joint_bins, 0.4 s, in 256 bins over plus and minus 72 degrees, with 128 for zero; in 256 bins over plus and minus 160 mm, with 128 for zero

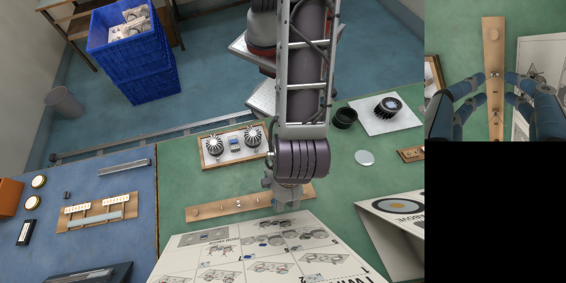R joints -38 44 90 0 47 -13, 767 381 88, 0 -1 -100, 62 78 -1, 28, tips 19 -22 147, 18 22 146, -18 22 147, -18 -22 147. Torso joints 412. Base. Camera 926 407 655, -25 -43 -87, -66 73 -17

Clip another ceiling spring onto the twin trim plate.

128 129 128 128 128 128 57 128 128 128 128 128 128 128 128 128 128 128 128 128 128 128 128
